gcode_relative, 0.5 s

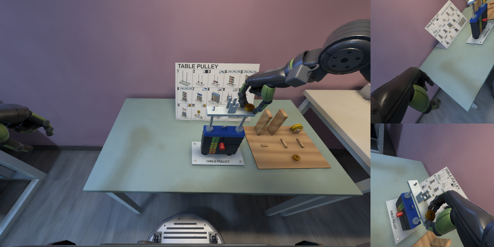R 422 -200 298, 0 0 -100, 81 59 0, 25, tips 15 26 124, 23 66 125, 6 66 125, -10 40 66, -21 39 59. L 311 396 277, 0 -1 -100, -90 43 -1, 23, tips 15 -20 125, 15 -74 125, 6 -43 74, -10 -40 66, -21 -39 60. Base. Head 0 49. Camera 98 0 584, 66 0 -75, 0 -100 0

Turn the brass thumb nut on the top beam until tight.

T1 G91 G1 X-0.1 Y0.5 Z-0.8 A-0.1 B0.2 C-33.1 S7.1
T1 M100 (thumb) 1.5 12.2 -3.2
T1 M100 (index) -0.4 -5.0 -1.4
T1 M100 (middle) 0.0 -5.4 -2.4
T1 M100 (ring) 0.1 0.4 -2.3
T1 M100 (little) -0.3 0.0 -2.0
T2 G91 G1 X0.0 Y0.0 Z0.0 A0.0 B0.0 C0.0 S23.0
